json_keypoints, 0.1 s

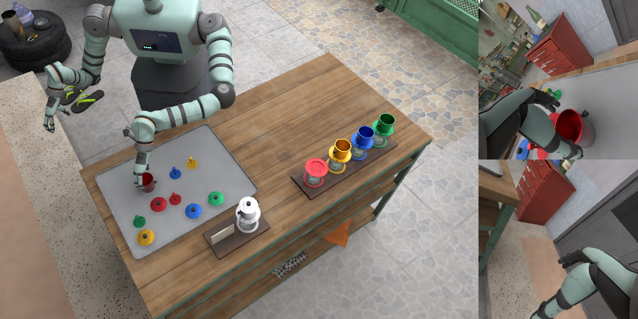R 425 -368 794, 0 0 -100, 94 -33 0, 81, tips 13 -10 103, 18 89 104, 3 90 105. L 663 55 834, 0 0 -100, -100 1 0, 69, tips 13 2 105, 18 -80 105, 3 -80 105. Base. Camera 1320 473 1961, -57 -7 -82, -12 99 0
{"right": {"points": [425.0, -368.1, 913.8, 377.3, -351.0, 794.0, 472.1, -384.5, 793.7], "thumb": [12.6, -10.4, 103.3], "index": [17.8, 89.0, 104.3], "middle": [3.4, 89.6, 105.3]}, "left": {"points": [663.7, 55.1, 953.8, 618.9, 55.9, 833.9, 708.0, 54.9, 833.7], "thumb": [12.6, 1.6, 104.7], "index": [18.1, -80.5, 105.1], "middle": [3.3, -79.7, 105.3]}, "base": [0.0, 0.0, 0.000]}

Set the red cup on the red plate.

{"right": {"points": [425.2, -368.0, 913.7, 377.4, -351.0, 793.8, 472.3, -384.5, 793.5]}, "left": {"points": [664.8, 55.6, 934.1, 624.3, 56.3, 814.2, 704.7, 55.3, 814.0], "thumb": [12.6, -1.5, 104.8], "index": [18.1, -74.5, 105.0], "middle": [3.3, -74.7, 105.3]}}
